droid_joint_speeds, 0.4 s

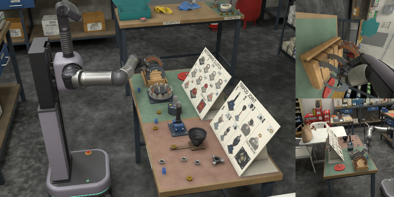R joints 98 28 82 103 -120 -37 -13, 544 112 114, 70 3 -71, -4 100 1, 0, tips 13 33 104, 19 43 105, 6 43 105, -8 34 50. Torso joints 666. Base. Camera 283 -1896 1123, 10 85 -52, 99 -13 -2

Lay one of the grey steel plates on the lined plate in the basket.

[0.03, -0.01, 0.04, -0.02, 0.08, -0.03, -0.05, 1.00, 0.000, 0.000, 0.000, 0.000, 0.000, 0.000, 0.000, 0.000, 0.000, 0.000, 0.003, -0.004, 0.002, 0.000, 0.000, 0.000]
